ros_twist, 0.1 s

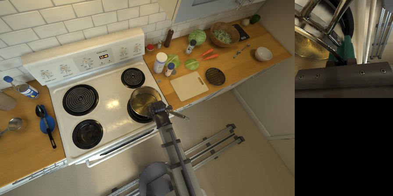R 582 -72 100, 3 0 -100, -100 -3 -3, 7. Base. Camera 440 136 937, 29 -25 -92, -42 -90 11

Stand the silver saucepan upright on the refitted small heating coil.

twist: {linear: {x: 0.000, y: 0.000, z: 0.000}, angular: {x: 0.00, y: 0.00, z: 0.00}}
gripper: {position: 0.000}
cmd_vel: {linear: {x: 0.000, y: 0.000}, angular: {z: 0.00}}
